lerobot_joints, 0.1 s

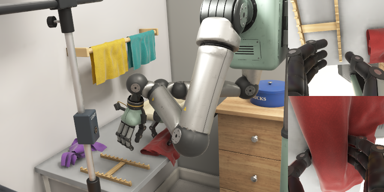R joints 7 -4 -36 92 10 -101 -156, 429 15 778, -2 2 -100, -100 -5 2, 61, tips 0 -53 145, 23 26 147, 0 26 147, -23 27 147. L joints 3 29 -33 122 67 -110 54, 433 244 871, 21 0 -98, -15 -99 -4, 34, tips 0 27 145, 23 -25 146, 0 -25 147, -23 -25 147. Torso joints 802. Base. Camera -245 1092 1393, 55 -78 -31, -83 -55 -9
{"right_j1.pos": 6.9, "right_j2.pos": -4.3, "right_j3.pos": -36.3, "right_j4.pos": 92.3, "right_j5.pos": 10.3, "right_j6.pos": -100.8, "right_j7.pos": -156.4, "right_grip.pos": 49, "right_thumb_x.pos": 0.0, "right_thumb_y.pos": -53.0, "right_thumb_z.pos": 144.6, "right_index_x.pos": 23.0, "right_index_y.pos": 26.1, "right_index_z.pos": 146.7, "right_middle_x.pos": 0.0, "right_middle_y.pos": 26.1, "right_middle_z.pos": 146.8, "right_ring_x.pos": -23.0, "right_ring_y.pos": 26.9, "right_ring_z.pos": 147.0, "left_j1.pos": 3.0, "left_j2.pos": 29.0, "left_j3.pos": -32.9, "left_j4.pos": 122.4, "left_j5.pos": 67.2, "left_j6.pos": -109.6, "left_j7.pos": 54.3, "left_grip.pos": 27, "left_thumb_x.pos": 0.0, "left_thumb_y.pos": 26.7, "left_thumb_z.pos": 144.8, "left_index_x.pos": 23.0, "left_index_y.pos": -24.6, "left_index_z.pos": 146.3, "left_middle_x.pos": 0.0, "left_middle_y.pos": -24.8, "left_middle_z.pos": 146.5, "left_ring_x.pos": -23.0, "left_ring_y.pos": -25.1, "left_ring_z.pos": 146.8, "t1.pos": 802.1, "forward.pos": 0.0, "left.pos": 0.0, "turn_left.pos": 0.0}

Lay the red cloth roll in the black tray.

{"right_j1.pos": 7.0, "right_j2.pos": -4.3, "right_j3.pos": -36.3, "right_j4.pos": 92.2, "right_j5.pos": 10.2, "right_j6.pos": -100.8, "right_j7.pos": -156.3, "right_grip.pos": 37, "right_thumb_x.pos": 0.0, "right_thumb_y.pos": -32.0, "right_thumb_z.pos": 144.1, "right_index_x.pos": 23.0, "right_index_y.pos": 16.1, "right_index_z.pos": 144.6, "right_middle_x.pos": 0.0, "right_middle_y.pos": 16.1, "right_middle_z.pos": 144.8, "right_ring_x.pos": -23.0, "right_ring_y.pos": 16.9, "right_ring_z.pos": 145.1, "left_j1.pos": 3.0, "left_j2.pos": 29.0, "left_j3.pos": -32.9, "left_j4.pos": 122.4, "left_j5.pos": 67.2, "left_j6.pos": -109.6, "left_j7.pos": 54.3, "left_grip.pos": 27, "left_thumb_x.pos": 0.0, "left_thumb_y.pos": 26.9, "left_thumb_z.pos": 144.7, "left_index_x.pos": 23.0, "left_index_y.pos": -25.2, "left_index_z.pos": 146.2, "left_middle_x.pos": 0.0, "left_middle_y.pos": -24.7, "left_middle_z.pos": 146.6, "left_ring_x.pos": -23.0, "left_ring_y.pos": -24.9, "left_ring_z.pos": 146.5, "t1.pos": 802.0, "forward.pos": -0.1, "left.pos": 0.0, "turn_left.pos": 0.0}
